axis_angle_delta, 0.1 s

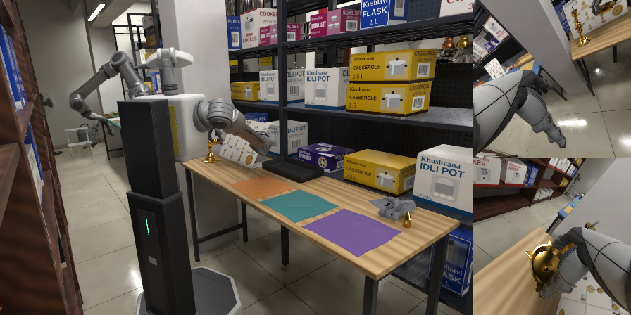R 534 156 175, -2 3 -100, 26 96 3, 89, tips 10 0 134, 26 106 136, 8 104 136, -11 46 60. L 100 652 269, 0 0 -100, -100 0 0, 104, tips 9 10 133, 25 -112 135, 7 -113 135, -11 -113 131. Base. Camera -915 -985 597, 79 54 -28, 55 -83 -6

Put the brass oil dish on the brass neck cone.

right position: 0.3 0.4 3.5; rotation: 0.45 0.89 0.00 0.7; gripper: 7.4; thumb: -0.2 2.9 0.0; index: -0.2 -1.4 0.2; middle: -0.1 -1.4 -0.1; ring: 0.0 0.0 0.0
left position: 0.0 0.0 0.0; rotation: -1.00 -0.05 0.00 0.1
base: 0.0 0.0 0.0
